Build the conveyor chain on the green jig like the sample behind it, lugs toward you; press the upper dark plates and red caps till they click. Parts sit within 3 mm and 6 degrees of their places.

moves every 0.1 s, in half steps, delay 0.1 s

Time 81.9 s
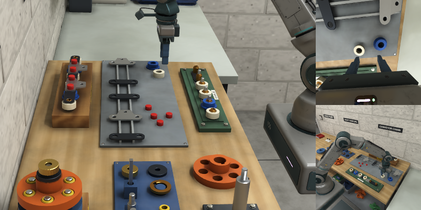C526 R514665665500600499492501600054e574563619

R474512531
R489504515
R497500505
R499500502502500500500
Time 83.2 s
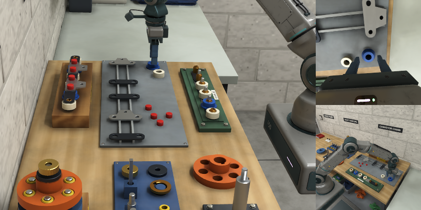C526 R506670673500600500492500600054e568572624

R500516500
R500510500
hold
hold
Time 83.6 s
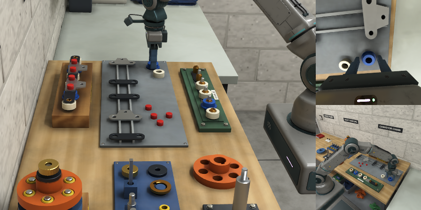C526 R506674673500600500492500600054e567573625

R500500500500500500460
R500500500500500500460
R500500500500500500461
hold
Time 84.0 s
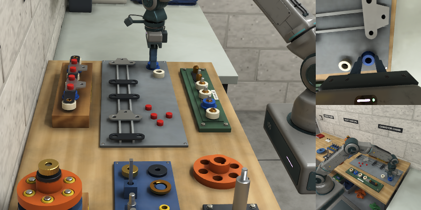C526 R506674673500600500492500600036e566573625

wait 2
R502488500
R507476494
R524466478
R543464457
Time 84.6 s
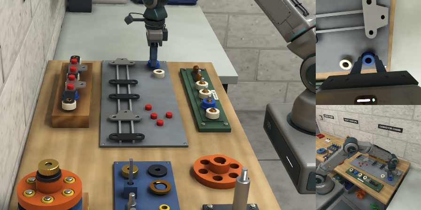C526 R507671672500600500492500600036e567572624

R564464433
R579466417
R586468412498500500500
R584472414
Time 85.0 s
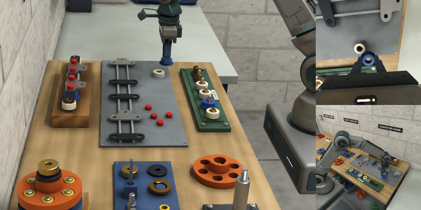C526 R520664659500600500492500600036e578558614

R573478427
R556484443
R533492465
R515496484
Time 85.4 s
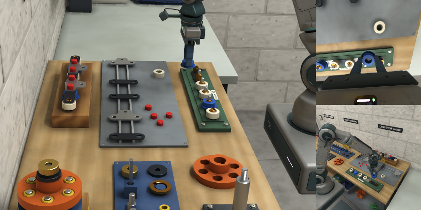C526 R536659644500600500492500600036e591546602

hold
R502500500
hold
hold
hold
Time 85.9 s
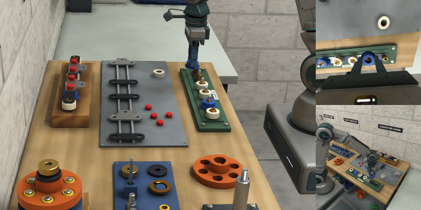C526 R538659642500600500492500600036e593545601

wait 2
R510502500
R521504501
R527504502
R525506502
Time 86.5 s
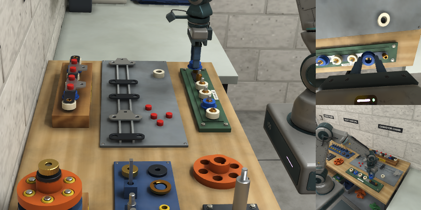C526 R541659642500600500492500600036e593545601

R517508502
R509508502
R504512499
R502516500
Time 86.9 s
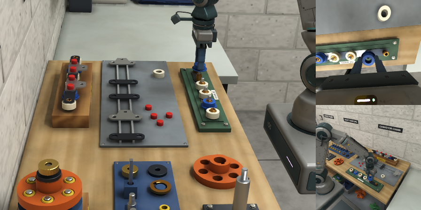C526 R544661642500600500492500600036e595545601

R500518500
R500518500
R500518500
R500516500
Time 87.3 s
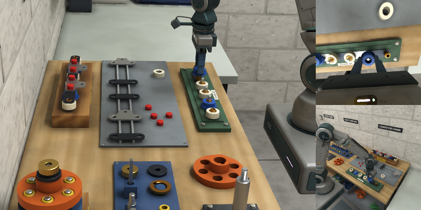C526 R544665642500600499492501600036e593546602

R500518500
R500520498e497506513
R500518498e497506513
R500514500
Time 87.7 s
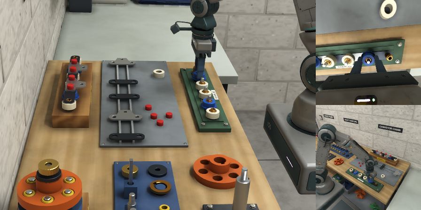C526 R544669642500600500492500600036e592547604

R500508500
hold
hold
R500500500500500500510
hold
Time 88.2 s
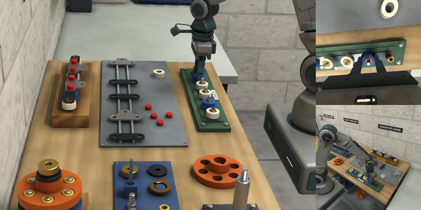C526 R544670642500600500492500600036e591548606

hold
hold
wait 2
R498486500
R495472503
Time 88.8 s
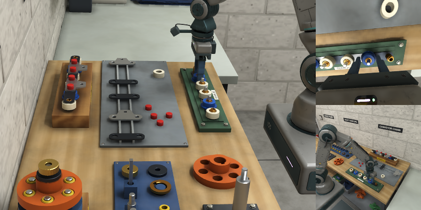C526 R544670642500600500492500600046e591548606

R478468509
R457476516500500500508
R432490526
R417500532
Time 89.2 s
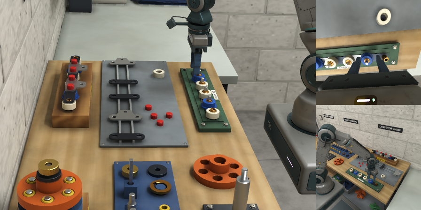C526 R539665644500600500492500600048e591547605

R412510535
R412514535
R425516530
R443514522
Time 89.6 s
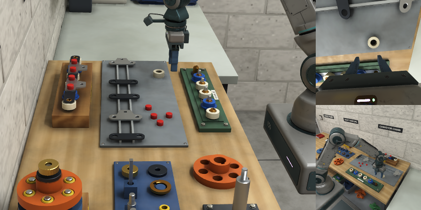C526 R520666651500600499492501600054e579556612

R466510512
R483504506
hold
hold
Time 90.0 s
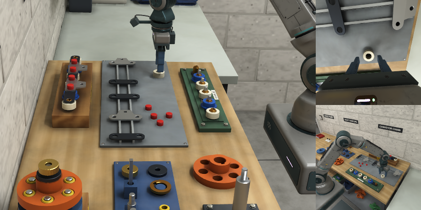C526 R512668654500600499492501600054e573561615

hold
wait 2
R500510500
R500518500
R500524500
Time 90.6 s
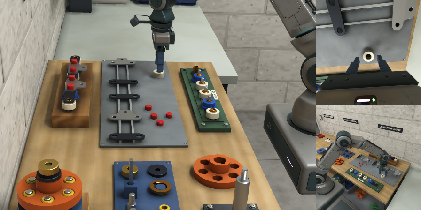C526 R512669654500600500492500600054e573561615

R500522498
R500516498
R500510500
hold
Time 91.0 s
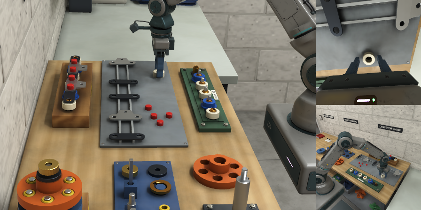C526 R511673654500600500492500600054e571563616

hold
R498500500500500500460
R498500500500500500460
R500500500500500500463
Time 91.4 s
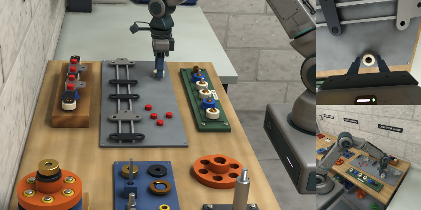C526 R511674654500600500492500600037e571563616

hold
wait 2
R502488500
R506476501
R527468502
